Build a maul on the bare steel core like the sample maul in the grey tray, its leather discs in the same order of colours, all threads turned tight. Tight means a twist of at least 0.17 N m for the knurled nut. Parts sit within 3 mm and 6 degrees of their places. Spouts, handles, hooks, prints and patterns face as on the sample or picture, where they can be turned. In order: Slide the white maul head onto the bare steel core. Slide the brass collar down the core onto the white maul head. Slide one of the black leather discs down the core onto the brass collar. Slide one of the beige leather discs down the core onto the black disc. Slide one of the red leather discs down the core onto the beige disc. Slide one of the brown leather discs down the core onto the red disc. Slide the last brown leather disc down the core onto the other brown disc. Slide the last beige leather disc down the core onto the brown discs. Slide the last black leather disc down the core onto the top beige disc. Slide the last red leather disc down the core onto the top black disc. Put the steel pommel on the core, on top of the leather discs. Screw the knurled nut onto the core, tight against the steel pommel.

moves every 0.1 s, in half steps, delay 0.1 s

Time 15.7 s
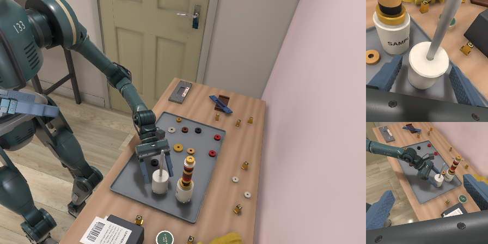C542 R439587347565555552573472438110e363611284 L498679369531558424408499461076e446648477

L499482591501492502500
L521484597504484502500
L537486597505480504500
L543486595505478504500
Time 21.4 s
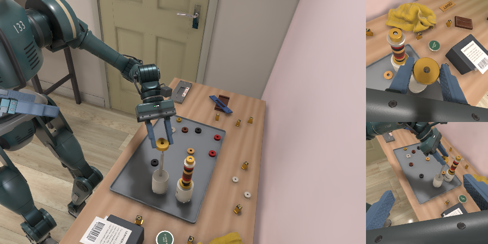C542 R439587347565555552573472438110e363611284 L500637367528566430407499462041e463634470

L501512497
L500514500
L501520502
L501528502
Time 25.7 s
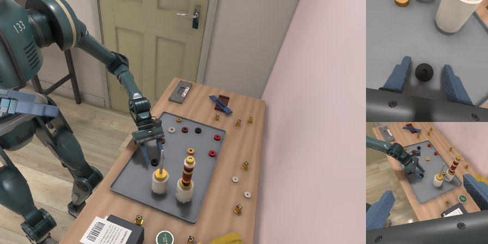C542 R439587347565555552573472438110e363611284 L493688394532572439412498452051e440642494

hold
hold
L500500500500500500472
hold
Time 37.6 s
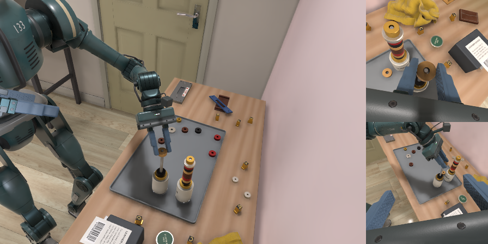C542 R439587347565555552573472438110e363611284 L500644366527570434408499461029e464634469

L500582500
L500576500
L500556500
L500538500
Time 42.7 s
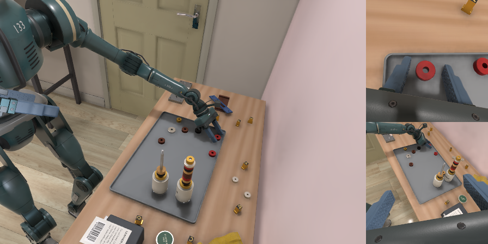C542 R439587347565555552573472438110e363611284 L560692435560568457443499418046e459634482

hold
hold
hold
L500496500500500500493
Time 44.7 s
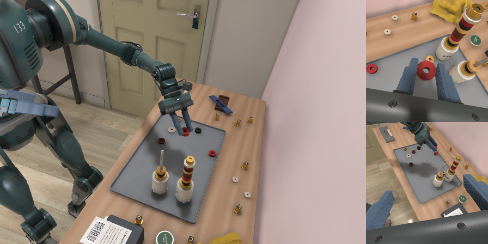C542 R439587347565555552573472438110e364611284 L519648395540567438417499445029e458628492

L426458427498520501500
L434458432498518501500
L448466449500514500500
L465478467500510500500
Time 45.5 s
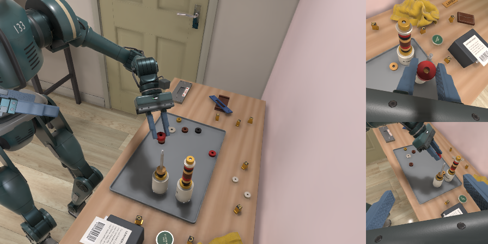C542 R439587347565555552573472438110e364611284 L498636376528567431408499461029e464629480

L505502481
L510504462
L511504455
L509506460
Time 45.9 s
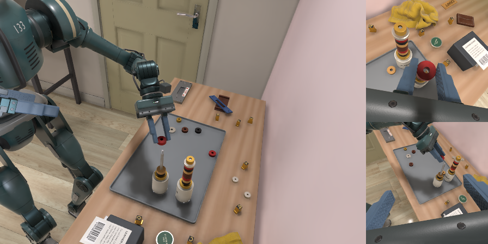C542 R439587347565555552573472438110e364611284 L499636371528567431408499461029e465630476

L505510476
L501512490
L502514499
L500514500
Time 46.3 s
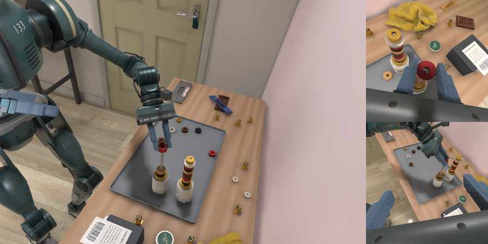C542 R439587347565555552573472438110e364611284 L500638366528567431408499461029e465631471

L500520500
L500530500
L500550500
L500568500
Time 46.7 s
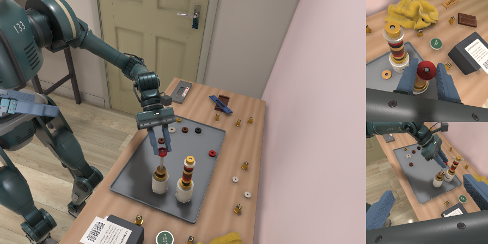C542 R439587347565555552573472438110e364611284 L500644366528567431408499461029e464633471

L500574500
L500572500
L500556500
L498534501
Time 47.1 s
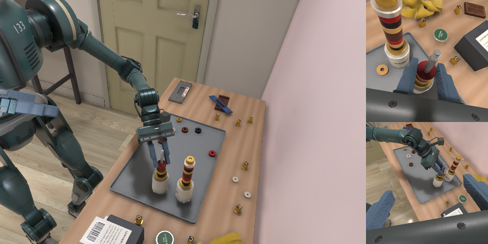C542 R439587347565555552573472438110e364611284 L500659366528567431408499461029e460637473

L500516500
L500506500
hold
hold
L500502500501500502512
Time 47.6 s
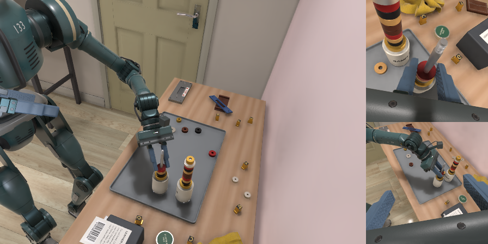C542 R439587347565555552573472438110e364611284 L500662366528566431408499461029e458639473

hold
hold
hold
L495496512499500498510
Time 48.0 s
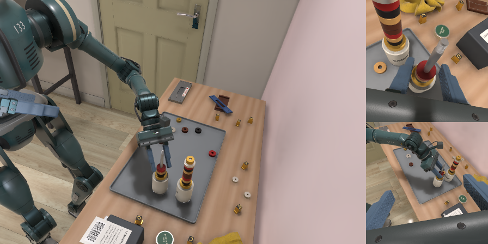C542 R439587347565555552573472438110e364611284 L500662366528567431408498461041e458639473

L488490528
L481486555500498500500
L477486580501496502500
L480498599501490502500
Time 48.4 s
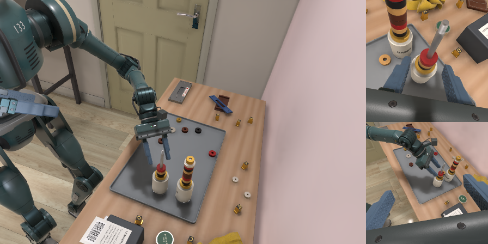C542 R439587347565555552573472438110e364611284 L497660374529567431408499460051e457638480

L489512605504484502500
L497524608504480502500
L501528610504478502500
L501528610504480502500
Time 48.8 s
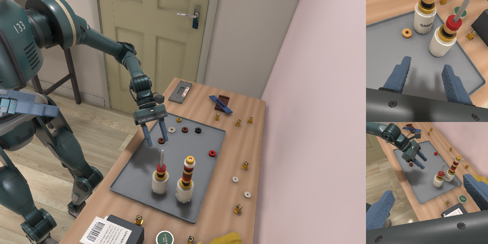C542 R439587347565555552573472438110e364611284 L495662394535568436413498451051e449631500

L500530608504482502500
L500536601505482504500
L502546589506480503500
L505550566505480501500
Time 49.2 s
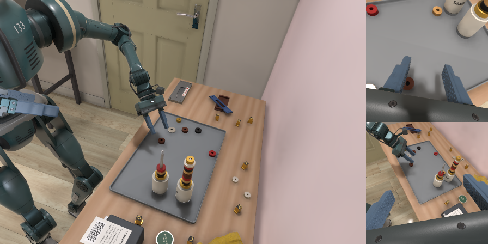C542 R439587347565555552573472438110e364611284 L496669417542571444421498438051e441617516

L506544538504482502500
L504530516502488503500
L501514502501494502500
L500504500
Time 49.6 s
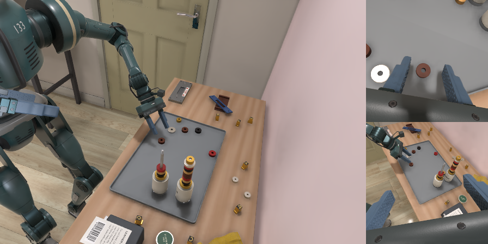C542 R439587347565555552573472438110e364611284 L497678427547574451430498429051e437618518

hold
L500500500
L502510496
L507528492
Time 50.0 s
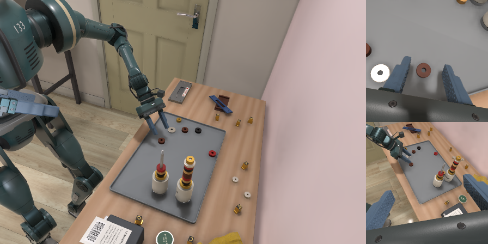C542 R439587347565555552573472438110e364611284 L497678427548573452430498428051e436618518

L508542491
L507546492
L505542493
L501536497
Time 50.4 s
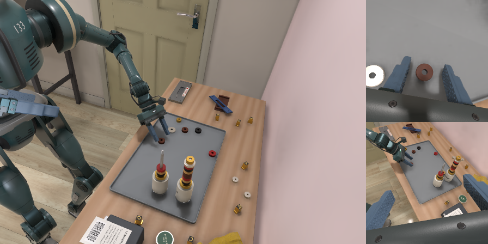C542 R439587347565555552573472438110e364611284 L498686425547573452430498428051e435625514

L500524500
hold
hold
hold
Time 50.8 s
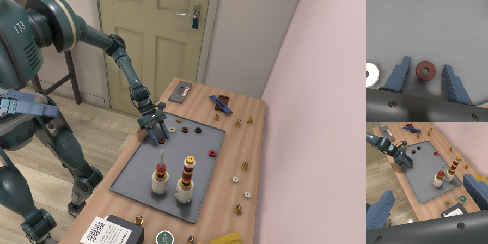C542 R439587347565555552573472438110e364611284 L498691425547573451430498429051e434629513

L500500500500500500472
hold
hold
hold
hold
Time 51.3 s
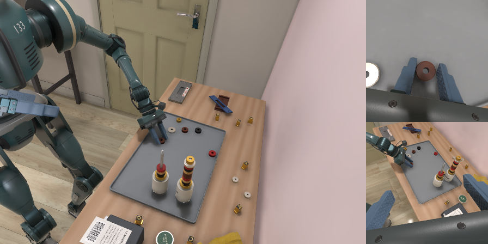C542 R439587347565555552573472438110e364611284 L498691425547573451430498429033e434629513

hold
L500488500500500500493
L500468500500500500504
L501442495e519466512
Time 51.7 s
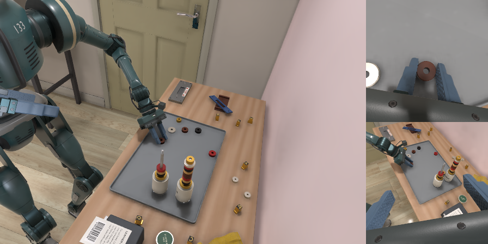C542 R439587347565555552573472438110e364611284 L498690425548573451430498429029e434629513

L501420486
L500408468500506500500
L500410447500514500500
L499418429500520500500
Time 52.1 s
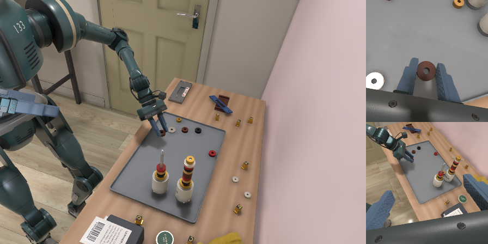C542 R439587347565555552573472438110e364611284 L498675421547573451429498430029e439622515

L498426416500520500500
L498432411500520500500
L500434410500520500500
L501434412500522500500
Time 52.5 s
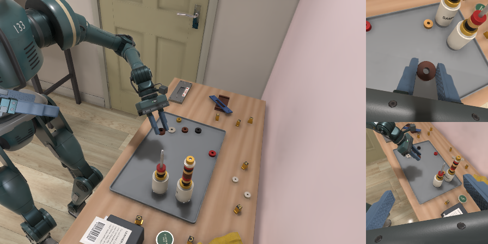C542 R439587347565555552573472438110e364611284 L498660407540573446421499439029e449626505

L499434413500520500500
L499436418500518500500
L500440419500518500500
L499450434500516500500
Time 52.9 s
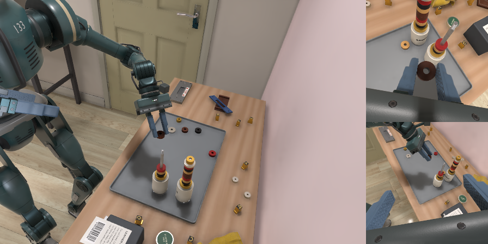C542 R439587347565555552573472438110e364611284 L498646388532574440412499452029e460630487

L499464454500510500500
L500478475500506500500
L500492488
hold
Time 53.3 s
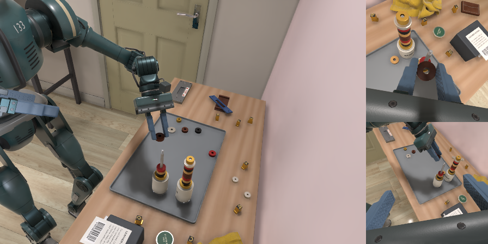C542 R439587347565555552573472438110e364611284 L497636375525574438408499462029e466628476

hold
hold
L507500480
L516500459
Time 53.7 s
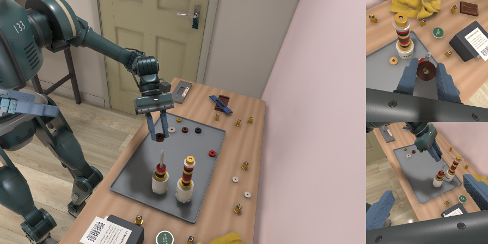C542 R439587347565555552573472438110e364611284 L497636375525574438408499462029e466628475

L515504454498500501500
L512506465497498499500
L505510481
L501514495
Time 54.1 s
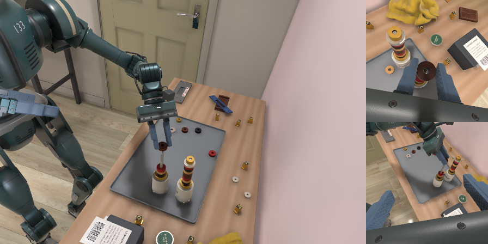C542 R439587347565555552573472438110e364611284 L500637366525573437408499461029e468629467

L500516500
L500518500
L500534500
L500552500
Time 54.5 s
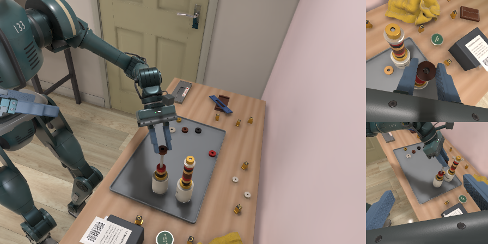C542 R439587347565555552573472438110e364611284 L500641366526573437408499461029e467630467

L501570502
L500576500
L500562500
L500540500
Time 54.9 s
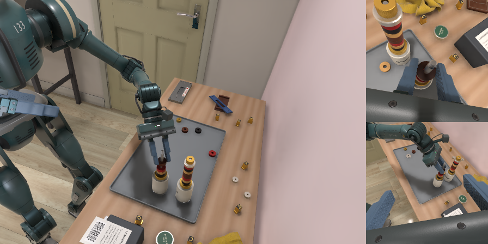C542 R439587347565555552573472438110e364611284 L500655366526573437408499461029e463635469

L500518500
L500506500
hold
hold
L500502500500500500513
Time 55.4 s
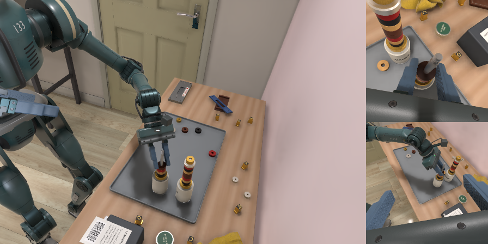C542 R439587347565555552573472438110e364611284 L500659366526573437408499461029e461636470

hold
hold
hold
L494496510500500500510
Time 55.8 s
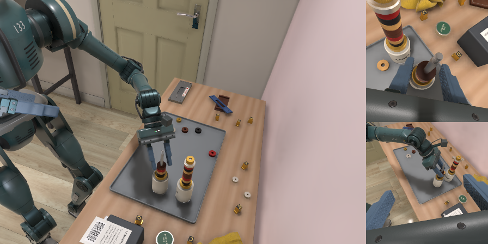C542 R439587347565555552573472438110e364611284 L500659366526573437408499461042e461636470

L488488528
L485486555500498500500
L487488581500494500500
L498496598500488500500
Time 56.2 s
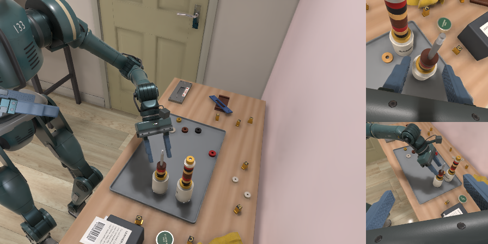C542 R439587347565555552573472438110e364611284 L498657374527573437408499460052e460635476

L517510603500482500500
L532520604500478500500
L537524605497476499500
L537522605497476499500
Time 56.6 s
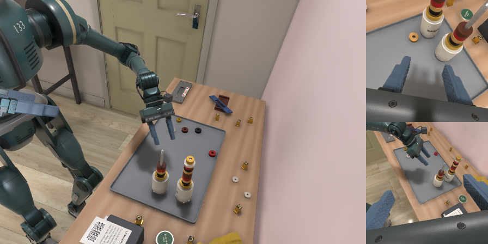C542 R439587347565555552573472438110e363611284 L501659393534573441414499450052e454630495

L537522605500476500500
L536522604500476500500
L537524605499476498500
L537526605499478498500
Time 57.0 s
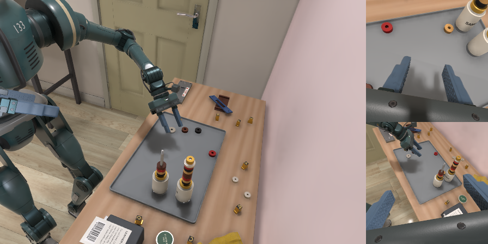C542 R439587347565555552573472438110e363611284 L510665419545572448426498433052e447620510

L536526604502480499500
L537534597502478499500
L534544584499476498500
L528548565499476498500
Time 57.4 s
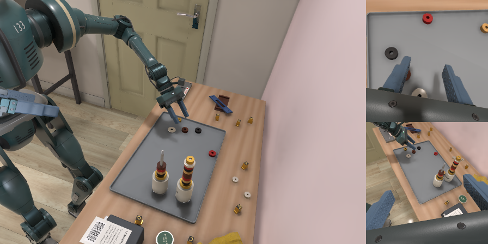C542 R439587347565555552573472438110e363611284 L518672440554572456437499422052e443609518

L518540536500482500500
L510526513500488500500
L504512502
hold
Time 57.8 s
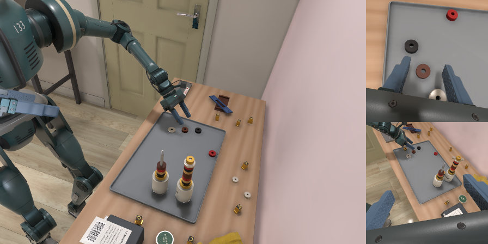C542 R439587347565555552573472438110e363611284 L522679447559571462447498415052e439614518

hold
hold
L506520494
L511538491e505532481
L511546491
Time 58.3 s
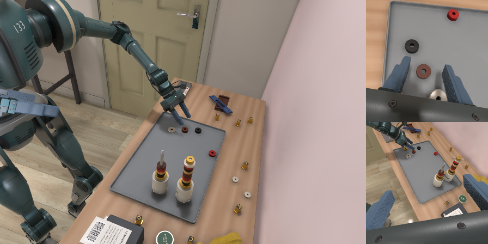C542 R439587347565555552573472438110e364611284 L522680447559571462447498415052e439617517

L508542493
L502538496
L500530500
L500518500
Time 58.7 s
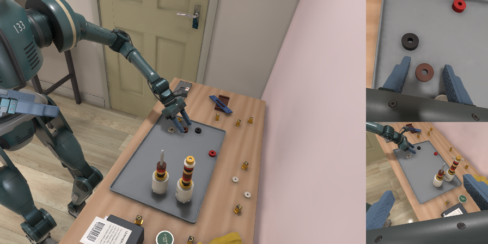C542 R439587347565555552573472438110e364611284 L524689445559572462447498415052e439624513

L500506500
hold
L500500500500500500471
hold
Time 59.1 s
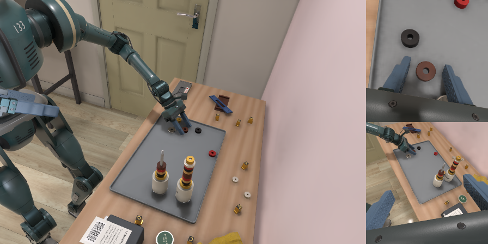C542 R439587347565555552573472438110e364611284 L524692445559571462447498415052e439625512

hold
hold
hold
hold
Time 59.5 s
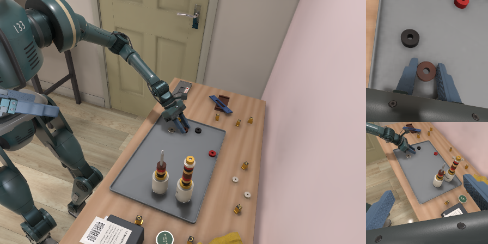C542 R439587347565555552573472438110e363611284 L524692445559571462447498415029e439625512

L500496500
L500480500500500500493
L500458500500500500504
L497434490
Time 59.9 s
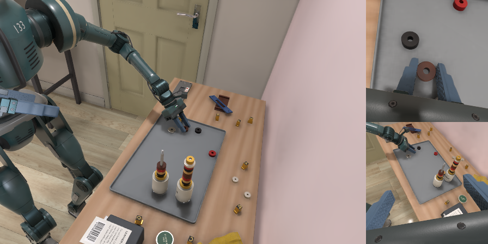C542 R439587347565555552573472438110e363611284 L524689445559571462447498415029e439624513

L493418479
L485416458501510502500
L478424437501520502500e526466501
L472436419500524500500e526488490
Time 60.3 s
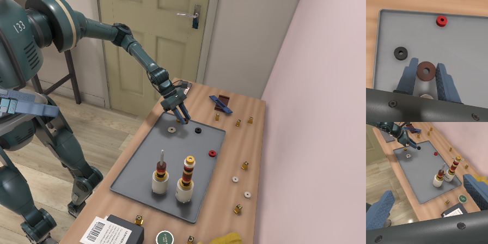C542 R439587347565555552573472438110e364611284 L522672439557572459443498418029e441617516

L470446411500524500500e525512479
L468450408498524501500e526526469
L467452406498524501500e529528463
L466452409500522500500
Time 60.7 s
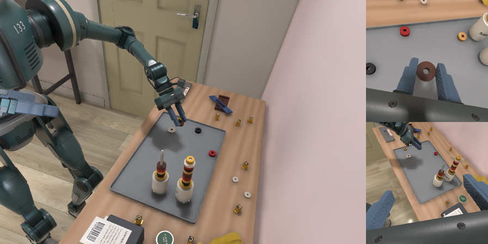C542 R439587347565555552573472438110e364611284 L515660420548572450429498429029e447618512

L466450409500522500500
L467452410500522500500
L467452410500524500500
L468454412500524500500
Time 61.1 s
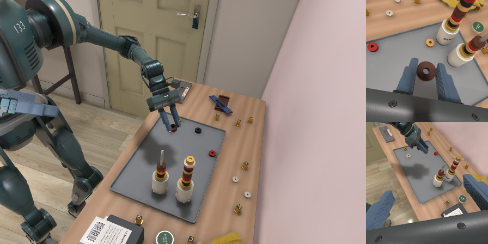C542 R439587347565555552573472438110e364611284 L508650400540572443419499442029e454624501

L468454412500522500500
L469454417500522500500
L473458425500520500500
L480470445498514501500
